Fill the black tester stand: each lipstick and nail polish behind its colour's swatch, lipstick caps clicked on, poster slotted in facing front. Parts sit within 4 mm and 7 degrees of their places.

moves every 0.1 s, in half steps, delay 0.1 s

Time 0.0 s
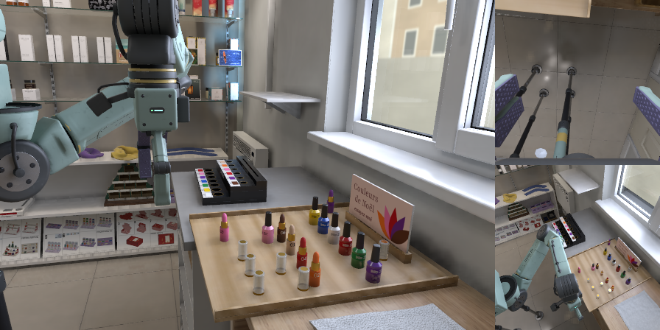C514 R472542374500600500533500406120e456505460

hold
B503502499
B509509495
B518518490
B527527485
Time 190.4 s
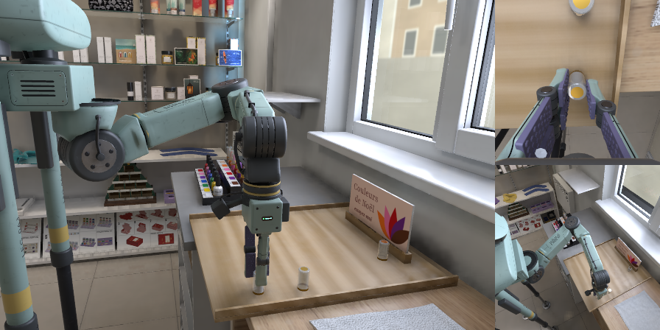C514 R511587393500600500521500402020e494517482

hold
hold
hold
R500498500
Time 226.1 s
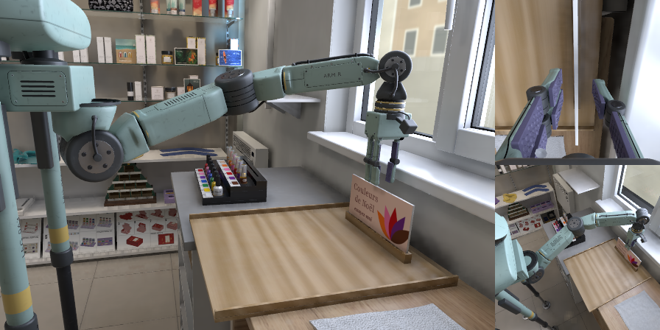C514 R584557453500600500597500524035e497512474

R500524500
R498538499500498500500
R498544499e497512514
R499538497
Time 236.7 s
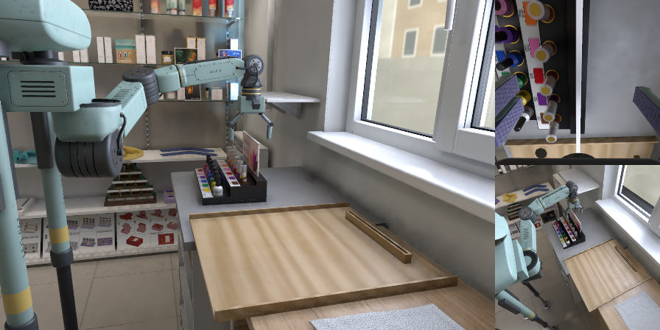C514 R507555555500600500598500521120e426511519

R496420499e517460483
R488408498e514454479
R470414494e496470488
R446434490e468496501
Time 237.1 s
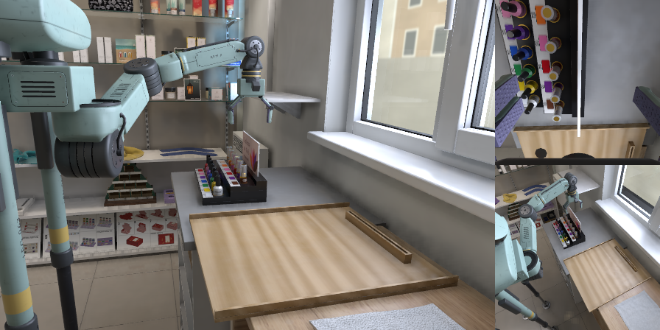C514 R505537555500600500598500521120e428504515

R432460489e448514509
R430484488e440516509
R443498488
R455502490
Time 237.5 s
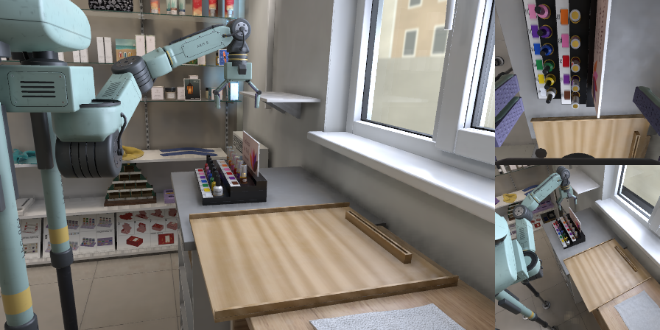C514 R492530552501600501598499521120e416506516

R472500495
hold
R498502499
hold
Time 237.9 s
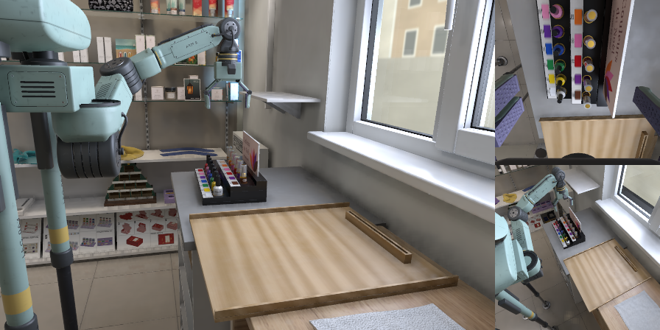C514 R487530551501600500598499521120e412506516

hold
hold
hold
hold
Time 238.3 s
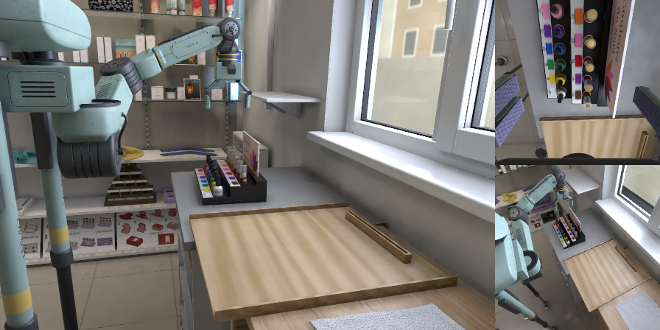C514 R487530551500600500598500521120e413506516

hold
hold
hold
hold
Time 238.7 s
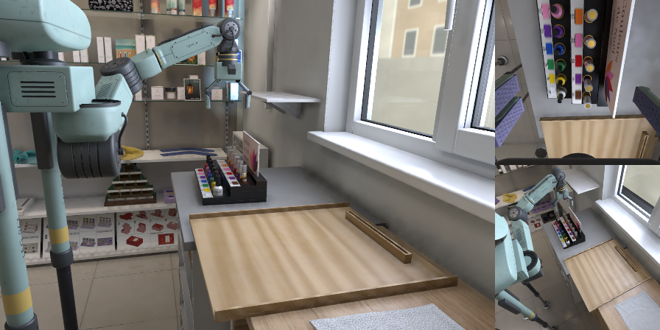C514 R487530551500600500598500521120e413506516

done
